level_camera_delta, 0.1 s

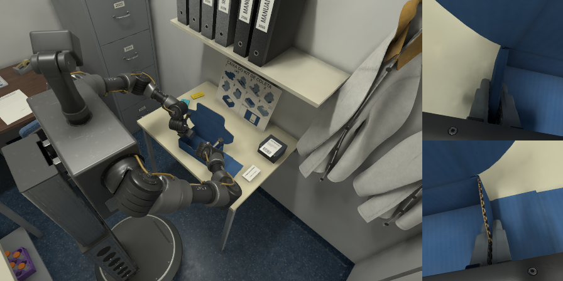R 96 1113 817, 38 79 49, 79 0 -61, 2. L -66 1106 952, 26 87 42, 79 6 -61, 11. Base. Camera 1138, 4 77 64, 100 -5 0

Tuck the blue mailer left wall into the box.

R500505500500499500498 L502516501503499502513
